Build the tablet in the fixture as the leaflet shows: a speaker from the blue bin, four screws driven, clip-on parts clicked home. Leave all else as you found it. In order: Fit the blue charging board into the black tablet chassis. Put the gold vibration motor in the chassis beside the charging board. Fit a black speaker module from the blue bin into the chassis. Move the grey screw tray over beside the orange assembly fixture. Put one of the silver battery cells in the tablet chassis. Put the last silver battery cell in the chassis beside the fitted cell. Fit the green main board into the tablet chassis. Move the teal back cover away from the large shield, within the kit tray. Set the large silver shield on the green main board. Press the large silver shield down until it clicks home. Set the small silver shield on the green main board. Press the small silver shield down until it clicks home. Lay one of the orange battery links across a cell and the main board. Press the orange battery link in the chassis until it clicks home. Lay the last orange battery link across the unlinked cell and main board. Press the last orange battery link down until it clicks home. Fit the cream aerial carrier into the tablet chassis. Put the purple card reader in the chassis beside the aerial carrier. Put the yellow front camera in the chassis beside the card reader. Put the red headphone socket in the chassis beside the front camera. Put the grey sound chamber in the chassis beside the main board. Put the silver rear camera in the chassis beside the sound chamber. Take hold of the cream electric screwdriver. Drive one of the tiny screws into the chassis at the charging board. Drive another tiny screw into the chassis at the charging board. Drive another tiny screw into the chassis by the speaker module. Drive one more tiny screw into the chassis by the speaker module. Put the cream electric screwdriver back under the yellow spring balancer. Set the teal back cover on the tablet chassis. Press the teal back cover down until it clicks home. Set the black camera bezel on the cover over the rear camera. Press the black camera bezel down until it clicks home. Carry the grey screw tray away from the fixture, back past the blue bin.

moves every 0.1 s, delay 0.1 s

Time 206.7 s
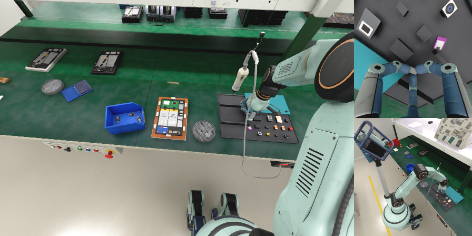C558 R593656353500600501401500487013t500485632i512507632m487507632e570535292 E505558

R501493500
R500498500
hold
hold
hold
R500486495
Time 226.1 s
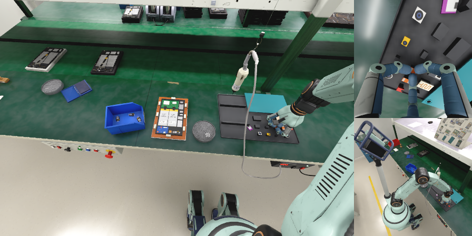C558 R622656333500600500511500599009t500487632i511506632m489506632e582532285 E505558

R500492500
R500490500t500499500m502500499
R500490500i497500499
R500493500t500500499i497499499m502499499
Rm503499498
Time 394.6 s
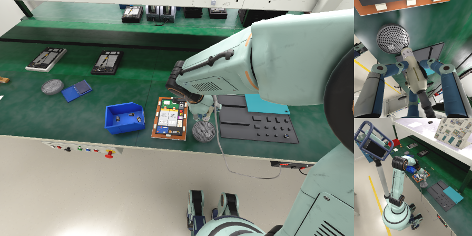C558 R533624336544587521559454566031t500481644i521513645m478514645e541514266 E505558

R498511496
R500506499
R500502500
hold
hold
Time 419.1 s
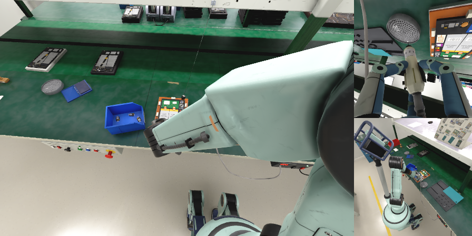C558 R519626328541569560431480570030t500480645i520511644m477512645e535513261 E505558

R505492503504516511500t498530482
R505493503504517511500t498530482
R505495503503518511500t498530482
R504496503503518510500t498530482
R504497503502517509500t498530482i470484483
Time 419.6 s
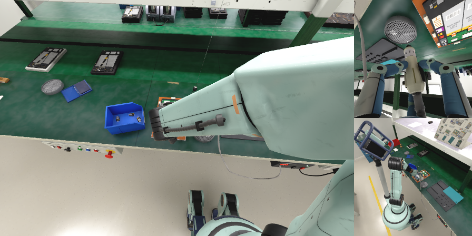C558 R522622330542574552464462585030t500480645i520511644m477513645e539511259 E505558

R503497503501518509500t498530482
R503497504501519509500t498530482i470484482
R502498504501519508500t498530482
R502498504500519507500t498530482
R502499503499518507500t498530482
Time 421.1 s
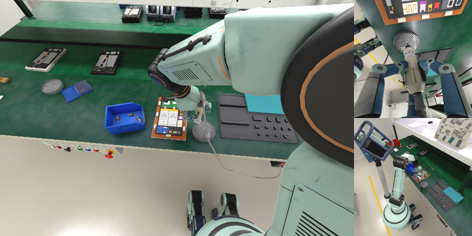C558 R524620334545589506559465572030t500480645i520511645m477513645e536517270 E505558

Rt498529483
Rt498529482
R500500500500500500500t498529482
Rt498529483
R498500500t498529483
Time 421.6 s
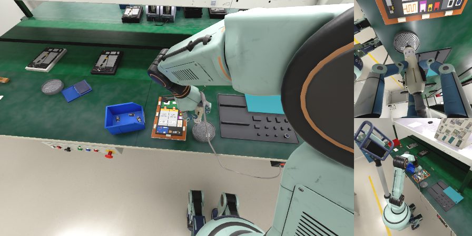C558 R524620334545589506559465573030t500480645i520511645m477513645e536517270 E505558

R487501500t498529483i470485482
R474502501501500500500t498529483
R464503501t498529483
R460503501t498529483
R458504502t498529483
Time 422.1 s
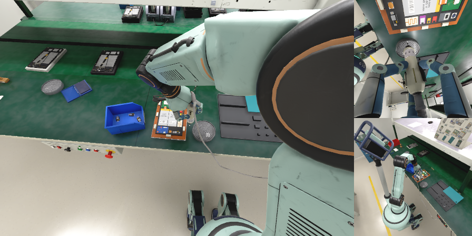C558 R514621334545589507559465572030t500480645i520512645m477513645e531519272 E505558

R459504502501500500500t498529483
R458503502t498529483
R460503502501500501500t498529483
R465506501t498529483
R472508501t498529483
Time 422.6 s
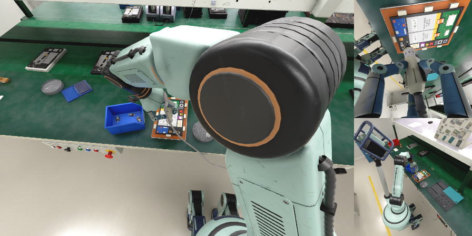C558 R491622336545589507560464572030t500480645i520512645m477513645e519527277 E505558

R483510501t498529483
R493510500t498529483
R499506500t498529483
Rt498529483
Rt498529483
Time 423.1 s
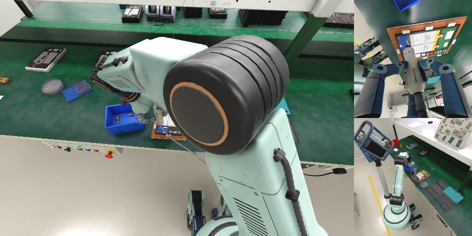C558 R483627336544589507560465572030t500480645i520512645m477513645e513532279 E505558

Rt498529483
Rt498529483
Rt498529483
Rt498529483
Rt498529483
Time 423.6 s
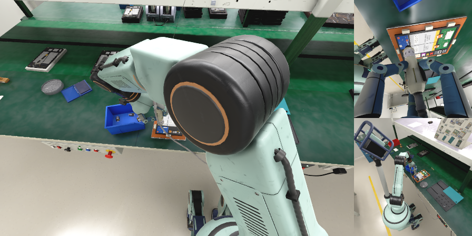C558 R483627336544590508560465572030t500480645i520512645m477513645e513532279 E505558

R499500500t498529483i469485482
R499501500t498529483
R498502501t498529483
Rt498529483i469485481
R499501500t498529483
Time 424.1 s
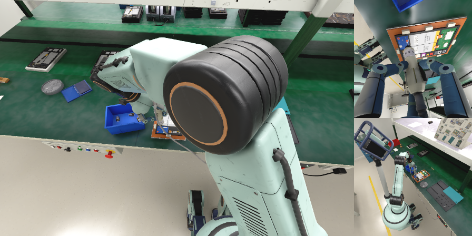C558 R483627337544590508560465572030t500481645i520512645m477513645e513532280 E505558

R500501500t498529483
R500501500t498528483
R500502500t498528483
Rt498528483
Rt498528483
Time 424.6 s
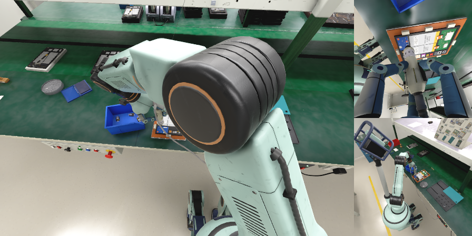C558 R483628337544590508560465572030t500481644i520512645m477513645e513532280 E505558

R500502499t498528483
Rt498528483
R499502500t498528483
R499502500t498528483
R500502500t498528483
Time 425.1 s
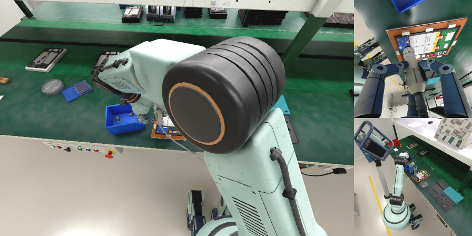C558 R483628337544590508560465572030t500481644i520512645m477513645e512533280 E505558

R500502500t498528484
R500502500t498528484
Rt498528484
R500503500t498528484
Rt498528484
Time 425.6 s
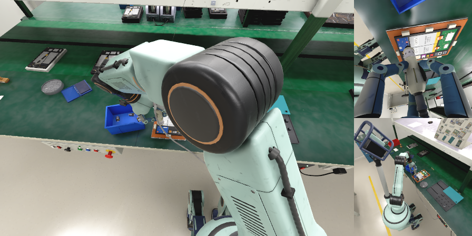C558 R483629337544590508560465572030t500481644i520512645m477513645e512533280 E505558

Rt498528484
Rt498528484
Rt498527484
Rt498527484
Rt498527484
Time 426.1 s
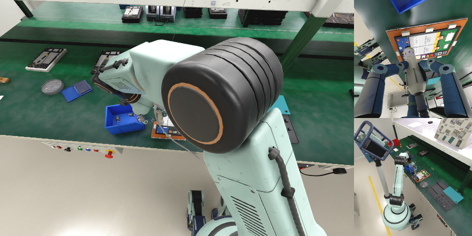C558 R483629337544590508560465572030t500481644i520513645m477514645e512533280 E505558

Rt498527484
Rt498527484
Rt498527484i469484480
Rt498527484
Rt498527484
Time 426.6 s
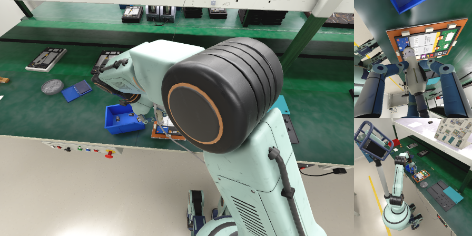C558 R483629337544590508560465572030t500481644i520513645m477514645e512533280 E505558

Rt498527484
R500501499t498527484
R500500500t498527484
R500497500t498527484
R500494500t498527484
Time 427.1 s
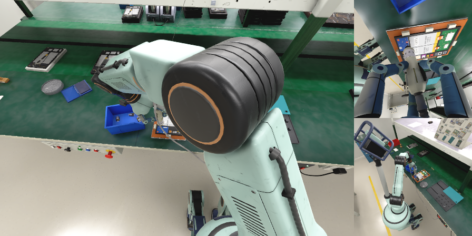C558 R483629337544590508560465572030t500481644i520513645m477513645e512533280 E505558

R499492500t498527484i468484480
R499491499t498527484
R500493499t498527484
R500496500t498527484
Rt498527484
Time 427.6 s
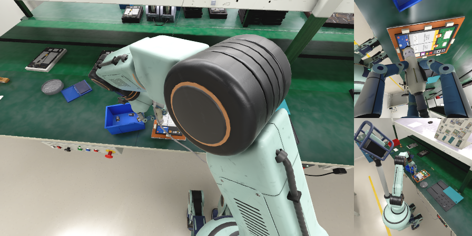C558 R483625337544590508560465572030t500481644i520513645m477513645e513531279 E505558

Rt498527484
Rt498527484
Rt498527484
Rt498527484
Rt498527484
Rt498527484
R506497498501500499500t498523488i474488486m537476467
R516492496t498517492i479492490m532479476
R529490493t498512495i484496494m525483484
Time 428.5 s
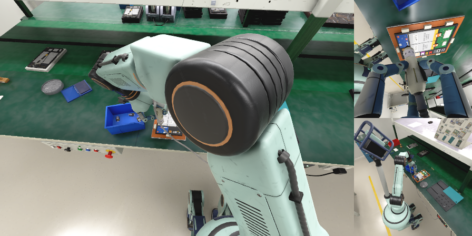C558 R484624336544589508560464572030t500481644i520513645m477513645e514531279 E505558

R540494491501500500500t499508497i488499496m519486489
R546497490t499506498i491499498m517489492
R548499489501500499500t499505498i493499498m515490493
R549499489502500499500t499504498i494498498m514492494
R548499489t499503499i495498498m512492495
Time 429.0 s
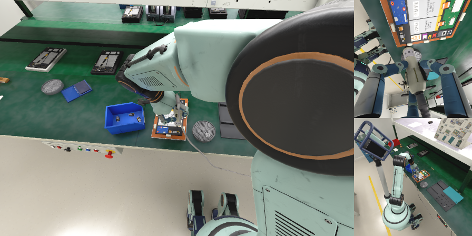C558 R505622331544589510559463571033t500480645i520514646m476514646e528520272 E505558

R549499488501500499500t499503499m511493495
R549499489501500499500t499503499i495499498m510493496
R543503490t499502499i495499498
R535510492501501499500
R523514495i495499498m509493496
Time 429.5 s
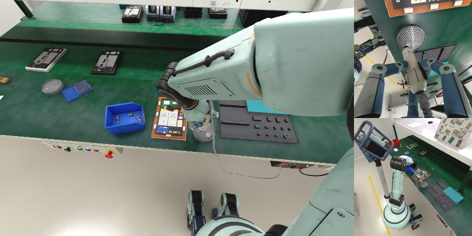C558 R530622325544589512559462571034t500479645i521514646m476515646e542512262 E505558

R510514497
R502510499
Rt500502500
R500501500m508493497
hold
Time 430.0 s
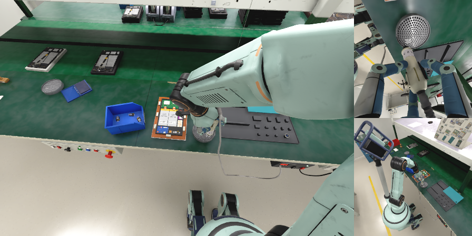C558 R537627323545589512559461570034t500479645i522514646m476515646e543513263 E505558

hold
hold
Rt500501500i496499498m507494497
Rt499500500i497500499m506495498
Rt500499501i498500499m504496499
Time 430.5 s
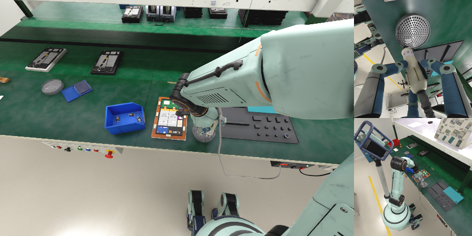C558 R537628324545589512559461570035t500479645i522514646m476515646e543513263 E505558

Ri498499499m503497499
Rt500499500i498499499
Ri498499499
Rm502498499
Ri498499499
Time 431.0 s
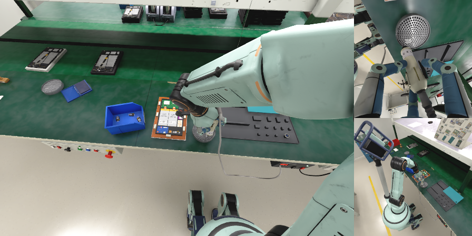C558 R537628324545589512559461570038t500477646i524515647m475515646e543513263 E505558

hold
hold
hold
Rt500508498i486493495m513492495
Rt500520491i471484484m528484485
Rt500531482i461477470m539476470
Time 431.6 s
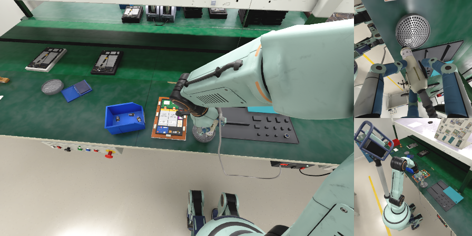C558 R537628324545589512559461570036t500478646i524514646m476514646e543513263 E505558

Rt500531479i461477467m540475466
Rt500530481i461478468
Rm539474466
hold
hold
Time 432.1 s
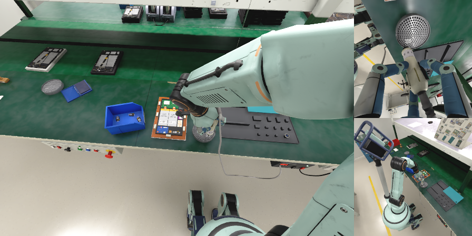C558 R537628324545589512559461570030t500481644i521513645m479515645e543513263 E505558

hold
R499501501503500500500
R499502502505500501500
R499503500506500501500
R500503496506500501500
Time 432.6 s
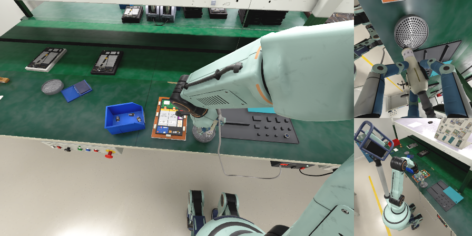C558 R536628324544588515560459569030t500481644i521513645m479515645e543512262 E505558

R500503497t500528482i461478468m539473466
R501503498
R500504500
R500504500501500499500
R500503500
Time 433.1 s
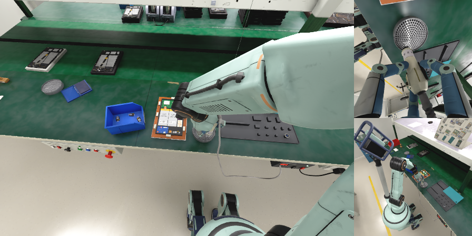C558 R536630323543588519560456567030t500481644i521513645m478515645e543512261 E505558

R500502500
hold
Rt500528483m538472466
hold
hold
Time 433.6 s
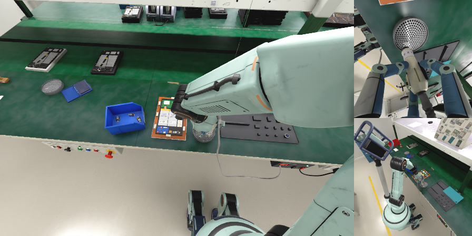C558 R536631323544588520560455567030t500481644i521513645m478515645e542512262 E505558

R496490500
R488480500
R474482502
R462489504
R456496504500500500500
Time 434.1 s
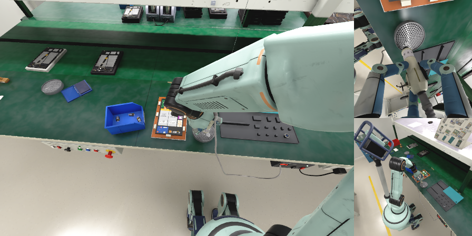C558 R530625324544587520560455566030t500481644i520513645m478514645e542512261 E505558

R454498504
R455499504
R455500504
R454500504
R454499504
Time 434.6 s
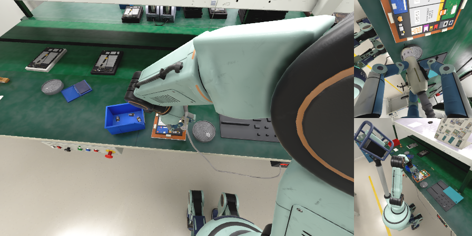C558 R507623327544588520560455567030t500481644i520514645m478514645e530517267 E505558

R455500504
R457500504
R463503503
R472506502t500527484m540473465
R484508502
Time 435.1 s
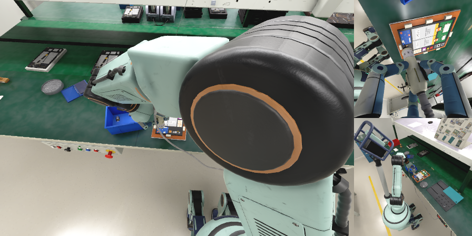C558 R483623329544588520560455567030t500481644i520514645m477514645e516525272 E505558

R494508501
R499506500
hold
hold
hold
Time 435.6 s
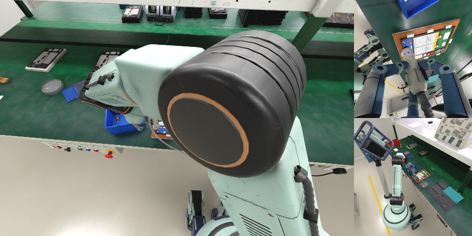C558 R479626330544588520560455567030t500481644i520514645m477514645e512528274 E505558

hold
R500501499
R500502498
hold
R499502499
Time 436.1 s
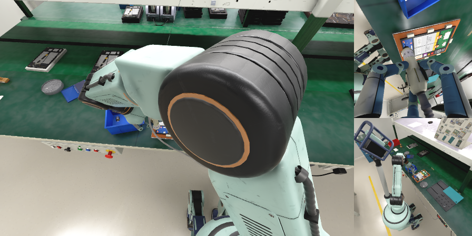C558 R479627330544588520560455567030t500481644i520514645m477514645e512528274 E505558

hold
hold
hold
Rt499527484i463477468m540473463
hold
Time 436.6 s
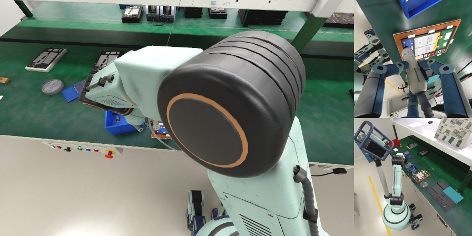C558 R479627329544588520560455567030t500481644i520514645m477514645e512528274 E505558

hold
R500500500
hold
R500501500
hold
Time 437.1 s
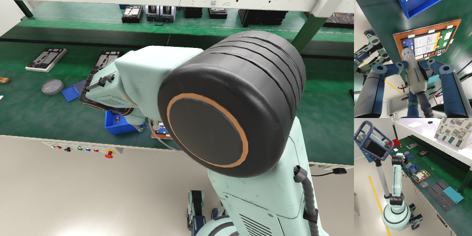C558 R479627330544588520560455567030t500481644i520513645m477513645e512528274 E505558

R500501500
R500501500
R500502500
hold
R499502500
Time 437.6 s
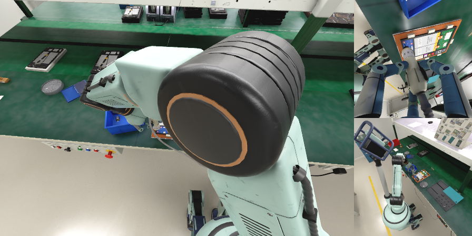C558 R479628330544588520560455567030t500481644i520513645m477513645e512528274 E505558

R499502500
R500502500t499527485i464477469m541474463
R500502500
hold
R500502500
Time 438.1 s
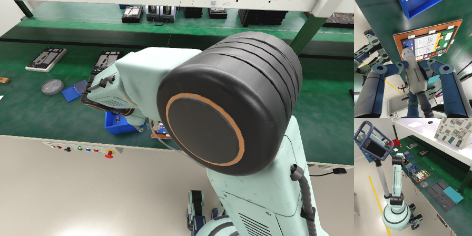C558 R479629330544588520560455567030t500481644i520513645m478514645e512528274 E505558

hold
R499502500
hold
R500502500
hold
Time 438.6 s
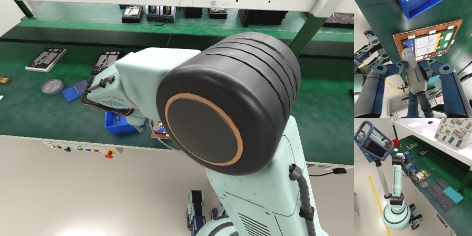C558 R479629330544588520560455567030t500481644i520513645m478514645e512529274 E505558

hold
Rt499527485i464478470m541473462
Rt499527485
Rt499527485
Rt499527485
Rt499527485
Rt499527484m541473461
Rt499527485
R500500500t499527485
R500498500t499527485
R500496500t499527484
R499493499t499528484
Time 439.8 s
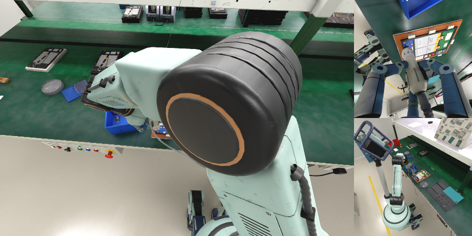C558 R479629330544588520560455567030t500480644i520513645m478514645e512528274 E505558

R499491499t499528484
R500491500t499527484
R500495500t499527484
Rt499527485
Rt499527485i464478471
